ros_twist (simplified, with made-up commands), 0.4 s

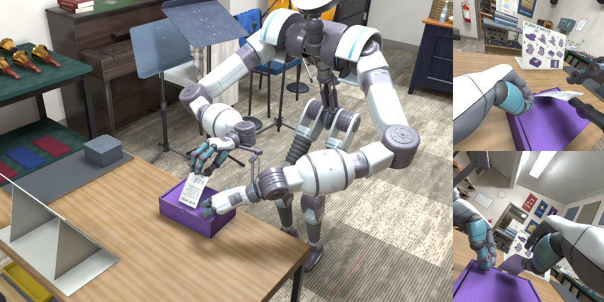R 829 37 981, 78 -4 -62, 62 -5 78, 26, tips 21 34 153, 30 80 154, 6 80 154. L 870 116 900, -6 -73 -68, -100 9 -1, 0, tips 22 -52 153, 30 -68 154, 6 -63 153. Base. Camera 1724 937 1841, -64 -56 -52, -67 74 2

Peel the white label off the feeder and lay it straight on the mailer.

right_twist: {linear: {x: -0.019, y: -0.001, z: -0.039}, angular: {x: 0.00, y: 0.00, z: 0.00}}
right_gripper: {position: 0.026}
right_thumb: {thumb_x: 0.000, thumb_y: 0.000, thumb_z: 0.000}
right_index: {index_x: 0.000, index_y: 0.000, index_z: 0.000}
right_middle: {middle_x: 0.000, middle_y: 0.000, middle_z: 0.000}
left_twist: {linear: {x: 0.000, y: 0.000, z: 0.000}, angular: {x: 0.00, y: 0.00, z: 0.00}}
left_gripper: {position: 0.000}
left_thumb: {thumb_x: 0.000, thumb_y: 0.000, thumb_z: 0.000}
left_index: {index_x: 0.000, index_y: 0.000, index_z: 0.000}
left_middle: {middle_x: 0.000, middle_y: 0.000, middle_z: 0.000}
cmd_vel: {linear: {x: 0.000, y: 0.000}, angular: {z: 0.000}}
